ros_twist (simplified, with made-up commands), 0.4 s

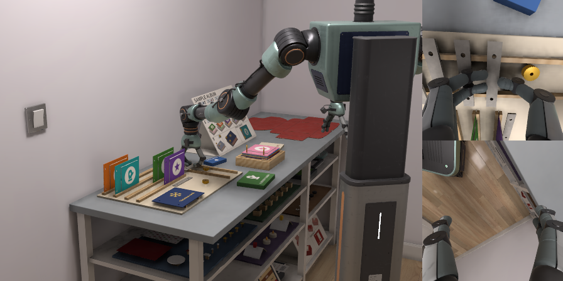R 605 -158 117, 0 -4 -100, 96 30 -1, 126, tips 0 -82 142, 12 80 144, -12 80 143. L 529 513 20, 1 -1 -100, -61 -79 0, 14, tips 0 16 129, 12 -15 130, -12 -15 130. Base. Camera -1668 793 741, 95 -16 -26, -16 -99 0

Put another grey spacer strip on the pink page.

right_twist: {linear: {x: 0.000, y: 0.000, z: 0.000}, angular: {x: 0.00, y: 0.00, z: 0.00}}
right_gripper: {position: 0.126}
right_thumb: {thumb_x: 0.000, thumb_y: 0.000, thumb_z: 0.000}
right_index: {index_x: 0.000, index_y: 0.000, index_z: 0.000}
right_middle: {middle_x: 0.000, middle_y: 0.000, middle_z: 0.000}
left_twist: {linear: {x: 0.000, y: 0.000, z: 0.048}, angular: {x: 0.00, y: 0.00, z: 0.00}}
left_gripper: {position: 0.000}
left_thumb: {thumb_x: 0.000, thumb_y: 0.000, thumb_z: 0.000}
left_index: {index_x: 0.000, index_y: 0.000, index_z: 0.000}
left_middle: {middle_x: 0.000, middle_y: 0.000, middle_z: 0.000}
cmd_vel: {linear: {x: 0.000, y: 0.000}, angular: {z: 0.000}}
